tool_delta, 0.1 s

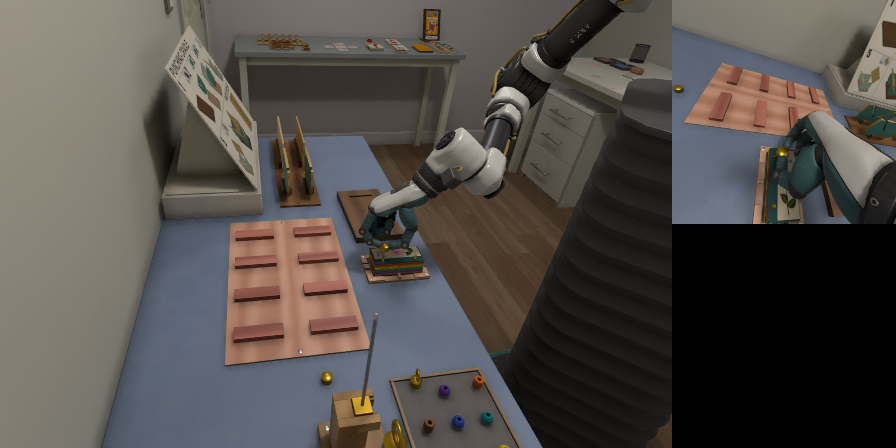R 119 491 630, -5 96 -27, -99 0 17, 4, tips 18 33 106, 18 59 107, 6 44 66, -10 42 59, -21 40 54. Base. Camera 1310, 3 57 82, 100 -5 0

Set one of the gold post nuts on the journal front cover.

R501500503500500500497t500501499i501496498m500500500r500500501l500500500 B500500500
